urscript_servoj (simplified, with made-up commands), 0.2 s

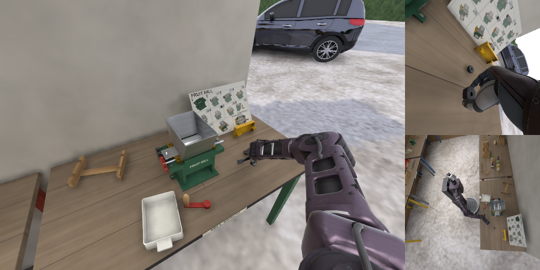R joints 77 62 -122 65 44 -34 68, 497 -535 72, -14 -28 -95, 90 -44 0, 14, tips 13 21 104, 14 58 105, 5 38 53, -9 35 48, -18 34 43. Torso joints 757. Base. Head -29 38. Camera 126 -46 690, 68 -38 -62, -49 -87 0
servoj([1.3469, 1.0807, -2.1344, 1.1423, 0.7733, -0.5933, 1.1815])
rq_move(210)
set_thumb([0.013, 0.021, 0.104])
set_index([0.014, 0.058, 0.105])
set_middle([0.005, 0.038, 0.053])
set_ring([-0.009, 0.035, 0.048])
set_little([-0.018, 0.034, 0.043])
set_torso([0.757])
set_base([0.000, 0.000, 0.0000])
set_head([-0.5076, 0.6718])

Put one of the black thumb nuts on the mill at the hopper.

servoj([1.3497, 1.0822, -2.1342, 1.1450, 0.7745, -0.5957, 1.1792])
rq_move(254)
set_thumb([0.014, 0.031, 0.102])
set_index([0.015, 0.048, 0.102])
set_middle([0.005, 0.038, 0.052])
set_ring([-0.009, 0.034, 0.048])
set_little([-0.018, 0.035, 0.043])
